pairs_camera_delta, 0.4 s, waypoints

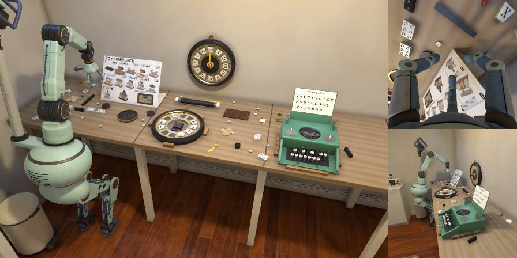R -661 -306 1992, 3 79 61, 27 -59 76, 56, tips 0 -36 147, 31 18 147, -31 18 146. Base. Camera 1858, -2 -80 -60

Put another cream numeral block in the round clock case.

position x=-110 y=-13 z=+118 rotation rx=+0.1 ry=-0.4 rz=+0.5 grip=+1 thumb thumb_x=+0 thumb_y=-1 thumb_z=+0 index index_x=+0 index_y=+0 index_z=+0 middle middle_x=+0 middle_y=+0 middle_z=+0 | base forward=+0 left=+0 turn_left=+0.0
